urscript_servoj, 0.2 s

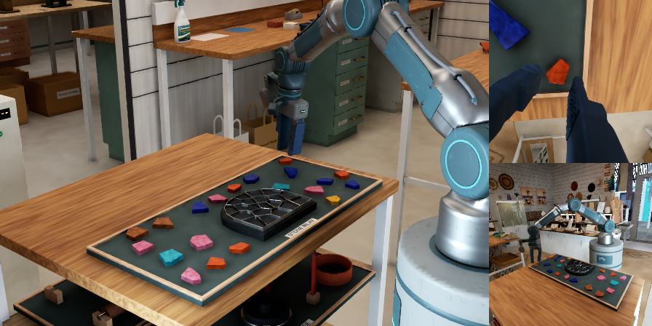R joints 47 53 68 2 51 79, 536 -538 938, 10 -8 -99, 79 -60 13, 36. Torso joints 211. Base. Camera 134 1070 1516, 29 -89 -35, -95 -30 -1
servoj([0.8237, 0.9237, 1.1848, 0.0289, 0.8933, 1.3762])
rq_move(153)
set_torso([0.211])
set_base([0.000, 0.000, 0.0000])

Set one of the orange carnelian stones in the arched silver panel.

servoj([0.8232, 0.9287, 1.1891, 0.0302, 0.8859, 1.3671])
